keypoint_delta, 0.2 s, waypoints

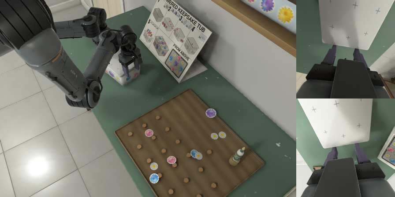R -91 825 777, 3 100 -1, 72 -2 69, 57. L -238 830 933, 2 100 1, -72 2 -69, 56. Base. Camera 923, -1 81 59, 100 1 0

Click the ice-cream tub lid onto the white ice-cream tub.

R507500501501500505495500499 L510500499503500501497500495 B500500500
